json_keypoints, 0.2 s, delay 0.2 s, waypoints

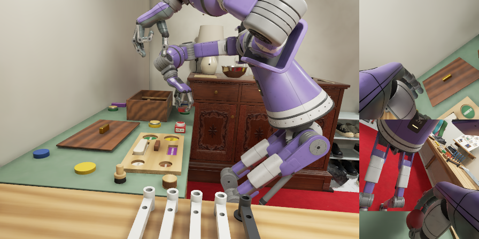R 360 -4 837, 0 0 -100, -84 54 0, 36, tips 15 22 124, 24 73 125, 6 73 125, -10 42 56. L 441 297 1072, 0 0 -100, -100 2 0, 45, tips 15 -9 125, 21 -71 127, 4 -67 126, -10 -40 66. Base. Camera 285 1036 1072, 8 -96 -27, -100 -9 4
{"right": {"points": [360.9, -4.5, 957.2, 384.0, -19.4, 837.1, 336.9, 10.7, 837.3], "thumb": [15.1, 22.2, 124.3], "index": [24.1, 72.7, 125.1], "middle": [6.5, 73.3, 124.8], "ring": [-10.3, 42.3, 55.6]}, "left": {"points": [441.9, 297.4, 1191.8, 409.0, 298.2, 1071.9, 473.8, 296.7, 1071.6], "thumb": [14.8, -9.1, 124.6], "index": [20.8, -70.9, 127.2], "middle": [4.0, -67.0, 125.7], "ring": [-9.8, -40.3, 66.2]}, "base": [0.0, 0.0, 0.000]}

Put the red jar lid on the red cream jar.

{"right": {"points": [358.5, 88.7, 954.3, 377.6, 82.2, 834.2, 338.7, 97.1, 834.5], "thumb": [16.5, 39.5, 120.4], "index": [23.0, 65.4, 123.8], "middle": [6.3, 65.5, 122.2], "ring": [-10.3, 41.9, 56.3]}, "left": {"points": [441.8, 297.6, 1191.7, 409.4, 298.3, 1071.9, 473.4, 296.8, 1071.6], "thumb": [14.6, -8.6, 124.5], "middle": [3.5, -67.0, 125.7], "ring": [-9.5, -40.3, 66.4]}, "base": [0.5, -0.3, 0.000]}
